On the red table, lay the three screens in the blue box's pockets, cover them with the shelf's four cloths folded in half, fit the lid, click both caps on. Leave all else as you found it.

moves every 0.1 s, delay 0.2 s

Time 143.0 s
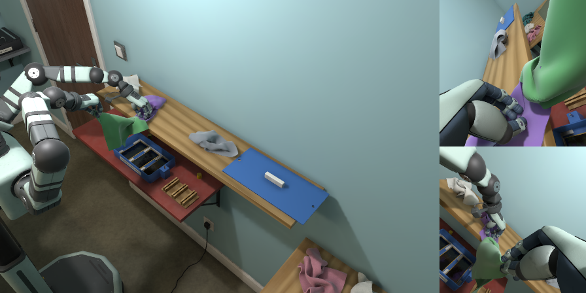C543 R387701506502597524565480573000t511536605i518542605m503543606r489539602e392667414 L418746556510599497405511530006t513468602i518450605m504449604r489453602e321690550

R498499502
hold
hold
R499500500
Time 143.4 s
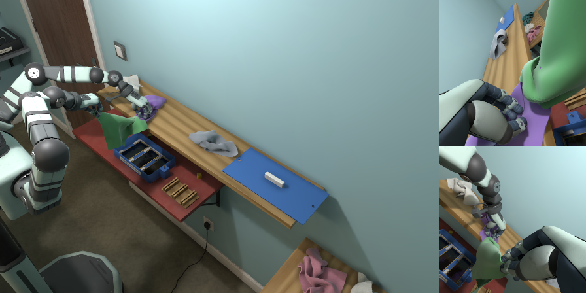C543 R387701506502597524565480573000t511536605i518542605m503543606r489539602e391667415 L418746556510599497405511530006t513468602i518450605m504449604r489453602e321690550

hold
hold
hold
hold
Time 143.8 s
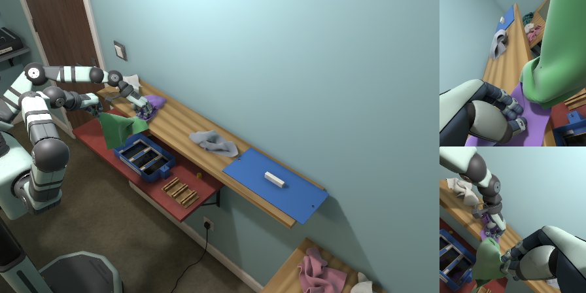C543 R387701506502597524565480573000t511536605i518542605m503543606r489539602e391667415 L418746556510599497405511530006t513468602i518450605m504449605r489453602e321690550

hold
hold
hold
hold
